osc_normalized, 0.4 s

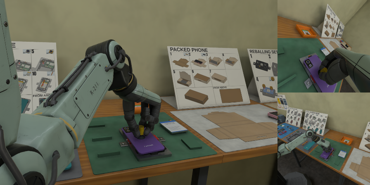R 562 41 44, 6 -5 -100, 94 -35 8, 7, tips 20 44 148, 30 70 149, 8 70 149, -13 52 67. Camera 1 -201 328, 88 40 -27, 42 -90 5

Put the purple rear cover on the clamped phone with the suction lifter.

[0.017, -0.020, -0.016, 0.000, 0.000, 0.000, 1.00, 0.000, 0.039, -0.019, -0.003, -0.015, -0.010, 0.000, -0.015, -0.009, 0.000, 0.000, 0.000]
